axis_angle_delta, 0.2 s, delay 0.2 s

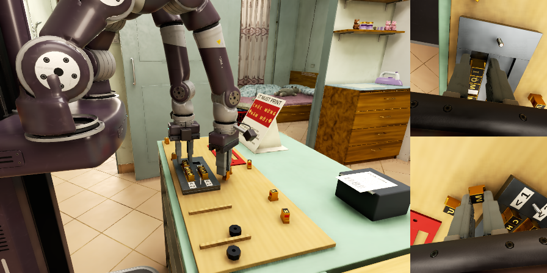R 424 -58 50, -1 0 -100, -76 -65 1, 17. L 322 46 53, -1 0 -100, 100 0 -1, 26. Base. Camera 204 -662 375, 25 91 -32, 97 -26 0

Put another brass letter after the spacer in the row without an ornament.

right position: -1.9 2.9 4.0; rotation: 0.01 -0.02 -1.00 13.2; gripper: 0.0
left position: -0.5 3.6 2.0; rotation: -0.01 -0.01 -1.00 9.7; gripper: 3.5
base: 0.0 0.0 0.0
